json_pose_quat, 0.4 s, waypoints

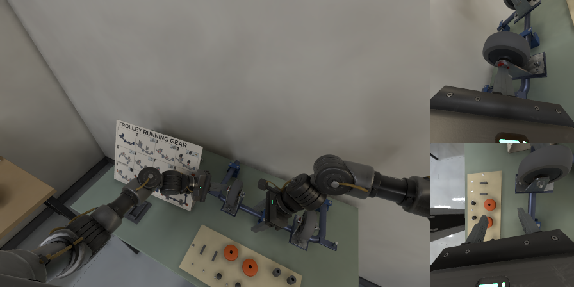R 413 -81 174, -5 48 -88, 99 -8 -10, 64. L 534 40 136, 28 -89 -37, -55 17 -82, 0. Base. Camera 128 13 816, 68 10 -73, 15 -99 0
{"right": {"position": [0.413, -0.081, 0.174], "rotation": [0.201, -0.720, -0.647, -0.147], "gripper": 0.064}, "left": {"position": [0.534, 0.040, 0.136], "rotation": [0.052, 0.319, -0.764, 0.558], "gripper": 0.000}, "base": [0.000, 0.000, 0.000]}

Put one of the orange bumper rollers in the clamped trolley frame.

{"right": {"position": [0.323, -0.086, 0.105], "rotation": [0.030, -0.608, -0.793, -0.032], "gripper": 0.074}, "left": {"position": [0.533, 0.039, 0.136], "rotation": [0.053, 0.318, -0.764, 0.558]}}
